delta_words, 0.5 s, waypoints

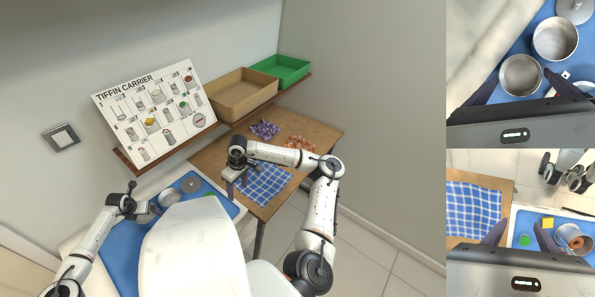R 25 722 502, 0 100 0, -69 0 -72, 74. L -403 850 478, 0 94 34, 100 0 2, 128. Base. Camera 900, -3 69 73, 100 5 0

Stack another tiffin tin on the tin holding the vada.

R right 0 L down 9 away 4 tipaway 0 B500500500
